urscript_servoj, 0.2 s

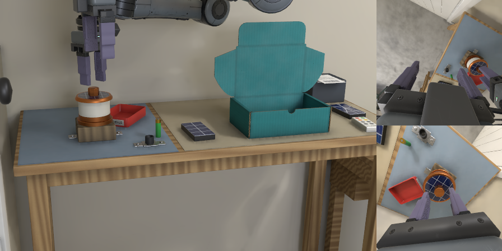R joints 18 1 -9 85 19 -103 50, 526 -217 155, 0 0 -100, 87 50 0, 46. L joints 37 -16 -22 68 6 -108 21, 576 -11 265, 0 0 -100, 0 -100 0, 94. Torso joints 771. Base. Camera 928 1044 453, -45 -84 -31, -88 47 1
servoj([0.3072, 0.0224, -0.1650, 1.4791, 0.3381, -1.7945, 0.8696]) # right
rq_move(129) # right
servoj([0.6517, -0.2713, -0.3908, 1.1843, 0.1110, -1.8839, 0.3649]) # left
rq_move(0) # left
set_torso([0.771])
set_base([0.000, 0.000, 0.0000])

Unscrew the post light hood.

servoj([0.3061, 0.0166, -0.1727, 1.4384, 0.3982, -1.7543, 0.9565]) # right
